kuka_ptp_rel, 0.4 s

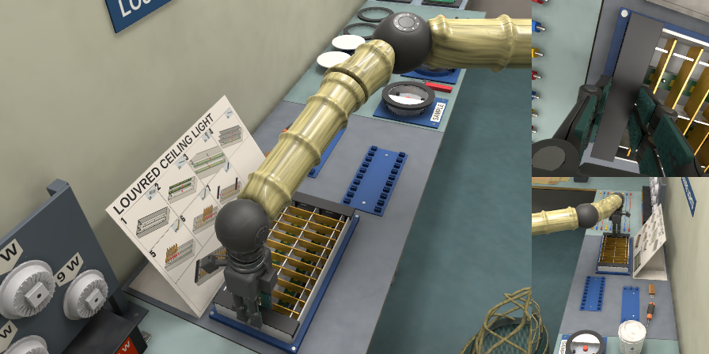R joints 94 -9 71 66 102 73 -100, 754 325 62, 1 1 -100, -12 -99 -1, 31. Torso joints 606. Camera 515 743 812, 31 -69 -66, -94 -34 -8

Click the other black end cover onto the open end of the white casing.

PTP_REL {A1 0.84, A2 0.46, A3 0.55, A4 0.71, A5 0.34, A6 0.57, A7 0.15}
GRIP(0.0)
SET_torso({t1 0.9})
